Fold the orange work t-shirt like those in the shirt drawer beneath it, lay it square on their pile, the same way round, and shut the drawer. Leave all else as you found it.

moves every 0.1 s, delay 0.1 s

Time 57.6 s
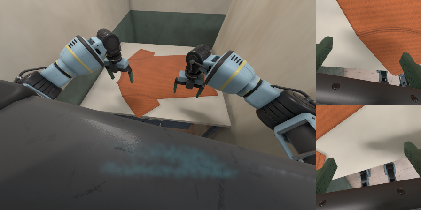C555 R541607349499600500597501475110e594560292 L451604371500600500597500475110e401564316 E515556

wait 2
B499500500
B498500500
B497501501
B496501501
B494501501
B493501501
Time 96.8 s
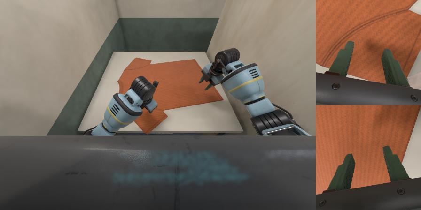C554 R578614375492598520545522413047e605582293 L489623336497598522570517431047e437603283 E500554

R542519491493511498500 L513508478494500500500e493492510
R542517492494511498500 L514506479494500500500e497493509
R543518491494511498500 L514506479494500501500e500494507
R543518491494511498500 L514506478494500501500e503495506
R539516492495510498500 L513506480494500500500e504496504
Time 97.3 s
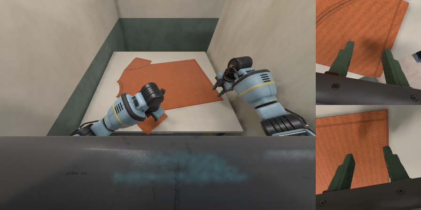C554 R601624370498600509526509404047e612581289 L497626324496599511570511429047e435600288 E500554

R524511495496506498500 L508504488e502498502
R508503499499502499500
hold
R499500500500500500500
hold
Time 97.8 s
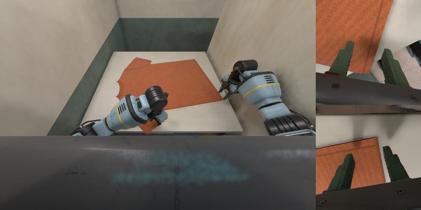C554 R607627369500600506521506402047e613581289 L499627322496600508570508429047e436599288 E500554

R500502500 L500502500
R500512500 L500512499498500500500e497499501
R500521499499500500500 L500521499496500500500e494497503
R500516499 L500516500497500500500e496498502
R500505501 L500505500e499499501
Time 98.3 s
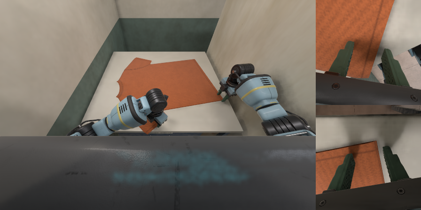C554 R607633368500600505521505402047e611582288 L499633321496600504570506429047e434599288 E500554

hold
hold
R500502500 L500503500
R500504500 L500505500e497497503
hold
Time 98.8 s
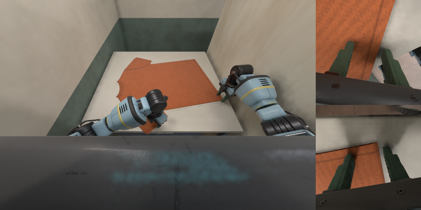C554 R607634369500600505521505402047e611582289 L499635321496600504570506429047e434598289 E500554

R500501500
L500500500
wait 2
R500502500 L500502500e499498502
R500504500 L500504500e497496503
hold
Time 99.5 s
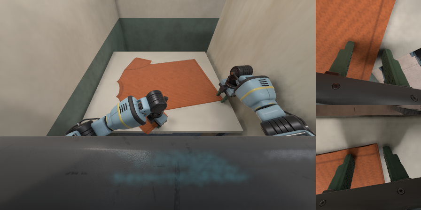C554 R607635369500600505521505402047e611582289 L499636321496600504570506429047e433597290 E500554

hold
hold
L500502500e499498503
R500502500 L500503500e498496504
hold
hold
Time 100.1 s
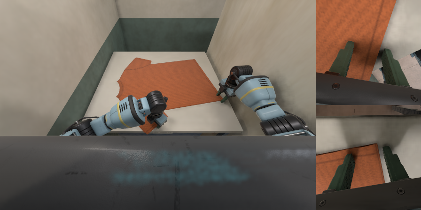C554 R607635369500600505521505402047e611582289 L499636321496600504570505429046e432596291 E500554

R499502501500500500494 L499503501500500500494e498498503
R499502503500500500488 L498503502500500501489e497495504
R499502504 L496503504e497496503
R499502504500500500495 L496503505500500500494
R499502503 L496503505
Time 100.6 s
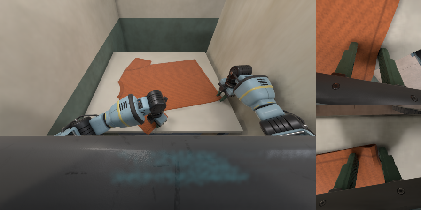C554 R607635370500600505521505402030e610582290 L499636322496600504570505429031e431594293 E500554

R499502503500500500494 L497503504501500501494
R500502504 L497503503
R500502503499500500495 L498503502500500500495
R500502503 L497503503
R499502503500500499494 L497503502500500500494
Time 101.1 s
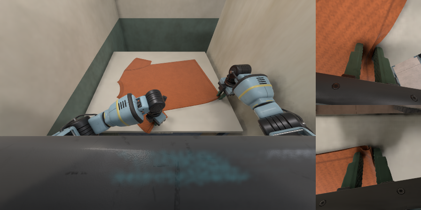C554 R607635372500600505521505402018e609581292 L498636323496600504570506429019e430594293 E500554

R499503503 L497503503
R499503503499500500495 L498504502499500500495
R499503504 L497504503
R499503504 L497504503
R500503503500500500500 L497504503500500500500
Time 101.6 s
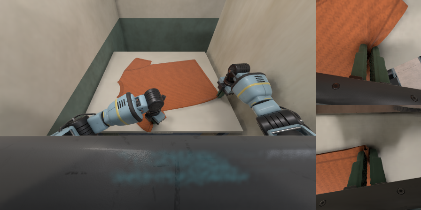C554 R606635373500600505521505402007e607580294 L496636325496600504570506429007e429593293 E500554

hold
hold
L499504500500500500495
hold
hold
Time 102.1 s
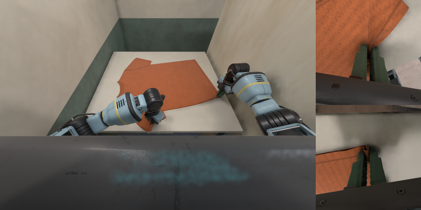C554 R606635374500600505521505402007e607580294 L496636325496600504570506429005e429593293 E500554

R500503500 L500504500
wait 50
R499498501499500501500 L499498503505500501500
R497493501499500502500 L497493506511500502500
R496490502499500503495 L497490508514500502500
R497490501498500503500 L497490507513500502500
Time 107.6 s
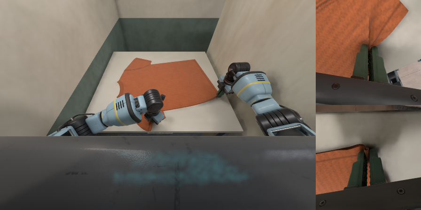C554 R605633374498600504521505402006e607579294 L495634326494599515570515430004e427593293 E500554

R497493501498500503500 L497491507513500502500
R497496501499500503500 L497493507514500502500
R496497501499500503500 L497495507514501502500
R496497501499500502500 L497496507513500502500
R497498501499500502500 L497496507513500502500
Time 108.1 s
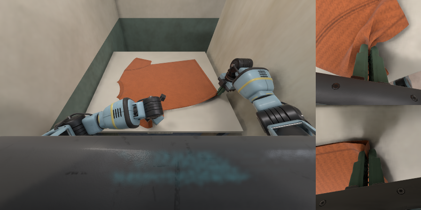C554 R603629374493600502521503402004e606576296 L493629330491591540568535436004e425592294 E500554

R497499501498500503500 L498496506512500502500
R498499501 L499497504508500502500
hold
hold
hold
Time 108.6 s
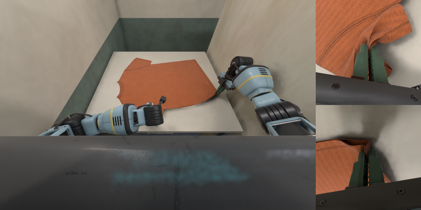C554 R602628375490599500521502402004e605575298 L493628333488584552567545442004e424591294 E500554

hold
hold
R501501499 L500501499
hold
hold
L499501500
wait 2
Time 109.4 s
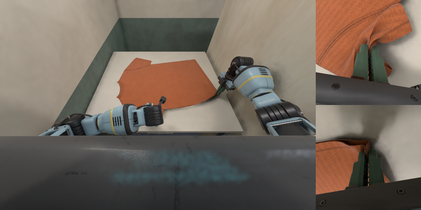C554 R603628375490600500521502402004e605575298 L493628332488585552567545442004e424592293 E500554

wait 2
L501500500e503510492
Le507521482
Le509525477
Le511525475
Le513524474
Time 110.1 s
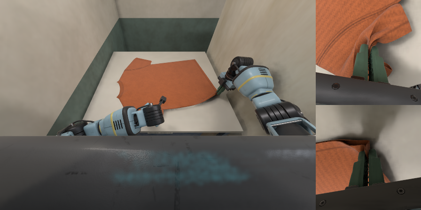C554 R603628375490599500521502402004e605575298 L493628332488585552567545441004e428601285 E500554

R500501500 L500500500e514522474
Le516520474
Le518519473
L500500500e515514479
Le507506490
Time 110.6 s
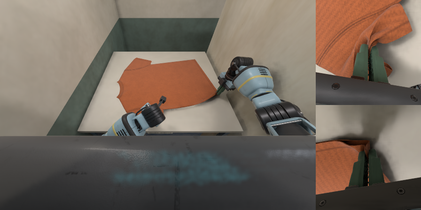C554 R603629375490599500521502402004e605575298 L493628332488585552567545441004e437611271 E500554

hold
hold
hold
hold
hold
B494501500
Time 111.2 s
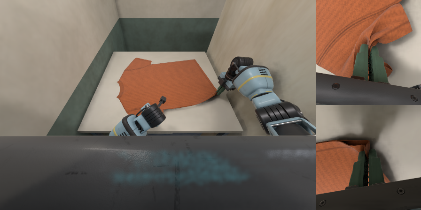C554 R603629375490600500521502402004e605575298 L493628332488585552567546441004e437612271 E500554

B483503500
B470506500
B458508499
B448510499
B442511499
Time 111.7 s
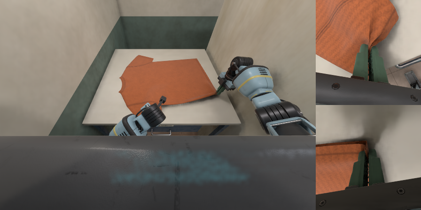C554 R603629375490599500521502402004e605575297 L493628332488585552567545441004e437612270 E500554

B440512500
B441511500
B446510499
B454509499
B464507500
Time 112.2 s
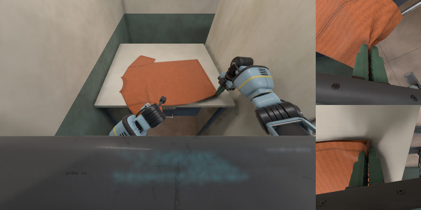C554 R603628375490600500521502402004e605575298 L493628333488584552567546442004e437612272 E500554

B477505500
B490502500
hold
hold
hold
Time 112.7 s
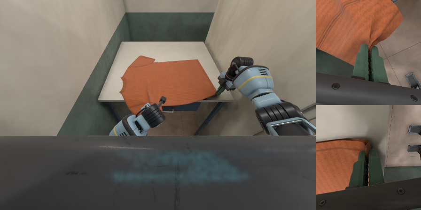C554 R603629375490599500521502402004e605575297 L493628332488585552567546441004e437612270 E500554

hold
hold
hold
hold
R500500500
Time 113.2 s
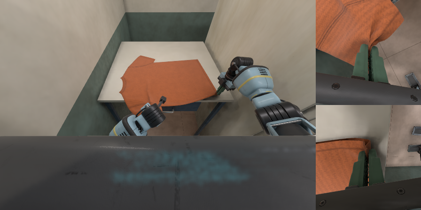C554 R603629375490599500521502402004e605575297 L493628332488585552567546441004e437612271 E500554

hold
hold
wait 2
R498501495500502501500 L497500500500501500500
R497501489500504502500 L494500500500502500500
R497501487500504502500 L492501499500503500500
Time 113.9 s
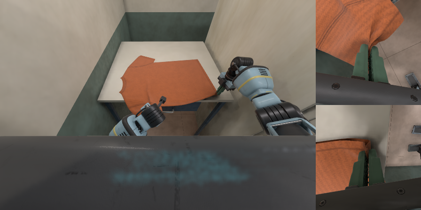C554 R602629373489599500519502402004e607577295 L492628332489585552567545441004e436612270 E500554

R496500487500504503500 L492501499500503500500
R496501487500504503500 L493500500500502500500
R496501487499504502500 L493500500500502500500
R496501488499505502500 L492501500499503500500
R496501488500505503500 L492501500
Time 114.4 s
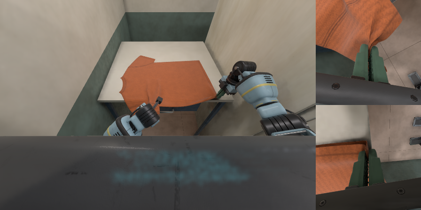C554 R600629366485599500511502401004e611582288 L488628332491585552564545437004e430612269 E500554

R496501487500504503500 L493500500500502500500
R496500487500504502500 L493500499500503500500
R496501487500504502500 L493501500500503500500
R496501488499504502500 L493501500500502500500
R498500493 L496500500
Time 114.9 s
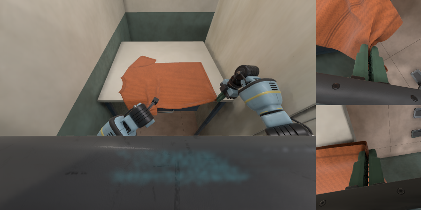C554 R598630359481598502503502400004e615586281 L484629332494585552561545434004e426611268 E500554

R499500498500501501500
hold
hold
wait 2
R500499500
L500499500
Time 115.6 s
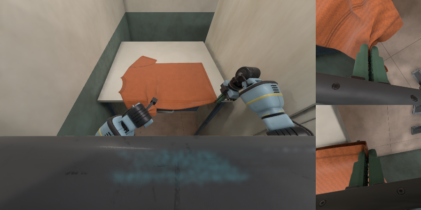C554 R598629358480598502501502400004e615587281 L483629332494585552560545434004e425611268 E500554

hold
hold
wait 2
Le502503496
Le510507488
Le516511482
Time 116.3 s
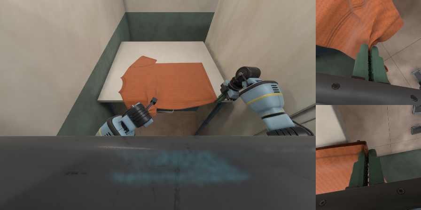C554 R598629358480598502501502400004e616587281 L483628332494585552560544434004e427613266 E500554

L500500500e517510482
Le511507488
hold
hold
hold
hold
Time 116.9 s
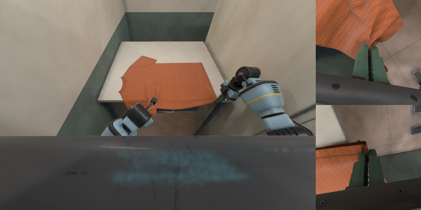C554 R598629358480598502501502400004e615587281 L483628332494585552560545434004e432615261 E500554

R502500500500500499500 L495500500500501501500
R504501500500500498500 L490501501500501503500
R504501500500500498500 L487502501500500504500
R504502500500500498500e498502500 L488501501500500504500
R505501500500500497500 L488501501500500503500
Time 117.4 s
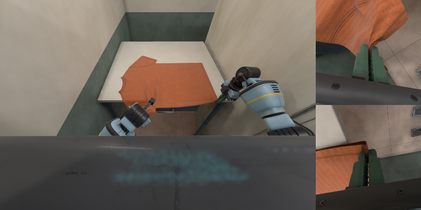C554 R599630358483598502501502400004e615587281 L478629332491585552558547433004e429615261 E500554

R504501500 L488501501500500503500
hold
R501501500500500499500 L497500500
L499500500500500501500
hold
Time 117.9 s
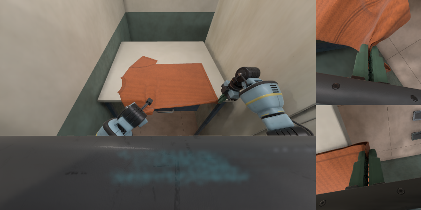C554 R600630358485599502501502400004e615587281 L475629333488584552556549433004e427615261 E500554

hold
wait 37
R500495503501500502500 L505486508502502500500
R500490507501500503500 L509473516503503499500
R500488509501500503500 L511467520504503499500
R499489508500501503500 L511468520505504500500
